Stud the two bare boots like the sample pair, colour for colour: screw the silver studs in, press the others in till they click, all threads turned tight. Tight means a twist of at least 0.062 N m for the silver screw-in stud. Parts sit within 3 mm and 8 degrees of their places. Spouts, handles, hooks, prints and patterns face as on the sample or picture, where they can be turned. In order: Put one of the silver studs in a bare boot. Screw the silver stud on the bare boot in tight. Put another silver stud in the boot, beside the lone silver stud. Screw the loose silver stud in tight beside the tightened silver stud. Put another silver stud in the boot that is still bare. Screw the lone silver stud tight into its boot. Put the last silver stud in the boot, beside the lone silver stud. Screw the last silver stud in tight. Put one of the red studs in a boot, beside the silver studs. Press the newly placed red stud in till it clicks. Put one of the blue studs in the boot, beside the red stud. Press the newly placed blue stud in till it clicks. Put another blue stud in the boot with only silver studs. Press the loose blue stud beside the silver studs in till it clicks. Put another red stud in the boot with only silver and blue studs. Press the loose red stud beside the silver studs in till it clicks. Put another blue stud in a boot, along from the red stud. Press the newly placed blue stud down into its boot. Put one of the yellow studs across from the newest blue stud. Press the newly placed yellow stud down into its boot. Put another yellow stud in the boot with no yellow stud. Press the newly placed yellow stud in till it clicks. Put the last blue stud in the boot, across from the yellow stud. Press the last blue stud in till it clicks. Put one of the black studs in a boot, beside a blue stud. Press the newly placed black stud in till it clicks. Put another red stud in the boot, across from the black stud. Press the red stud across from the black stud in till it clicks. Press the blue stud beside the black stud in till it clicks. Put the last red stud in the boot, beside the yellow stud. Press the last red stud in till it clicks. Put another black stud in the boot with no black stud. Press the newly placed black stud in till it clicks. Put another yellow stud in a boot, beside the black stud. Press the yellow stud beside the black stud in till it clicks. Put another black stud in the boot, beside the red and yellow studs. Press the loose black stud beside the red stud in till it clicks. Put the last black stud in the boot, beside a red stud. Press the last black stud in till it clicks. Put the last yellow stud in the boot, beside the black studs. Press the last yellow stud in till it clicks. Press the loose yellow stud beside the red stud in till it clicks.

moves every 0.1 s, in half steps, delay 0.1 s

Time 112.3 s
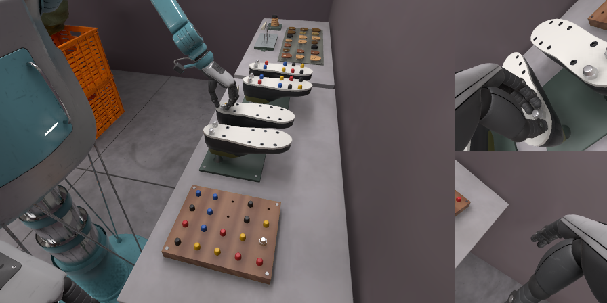C543 R451587273500600500594500466096t515488623i521606624m504606625e379579244 L494616431499600500402499520019t515470624i523436625m506436625e430524477

L500500500498400499500
L500500500500428500500
L500500500500470500500
hold
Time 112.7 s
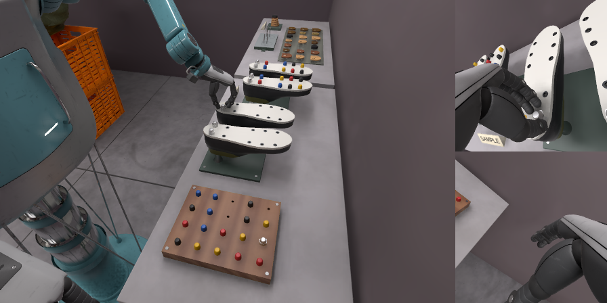C543 R451587273500600500594500466096t515488623i521606624m504606625e379579244 L495616430500600500408500462019t515470624i523436625m506436625e435532474

hold
L500500500502500501500
hold
hold
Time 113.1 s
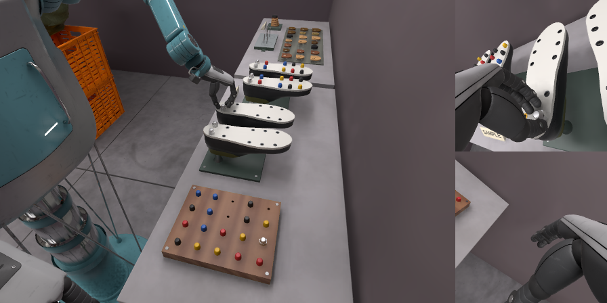C543 R451587273500600500594500466096t515488623i521606624m504606625e379579244 L494616431500600500409500459019t515470624i523436625m506436625e436532474

L500502500500452500500
L500502500498406499500
L501500498500384500500
L500500500502382501500
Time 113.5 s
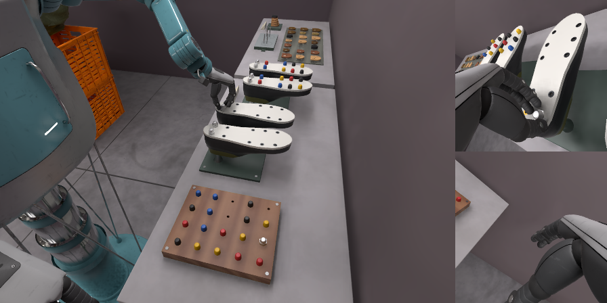C543 R451587273500600500594500466096t515488623i521606624m504606625e379579244 L495616431500600499426500432019t515470624i523436625m506436625e440538471

L498500499502382501500
L498500499500384500500e545544442
L499502497500394500500
L501504498502410501500e531516460
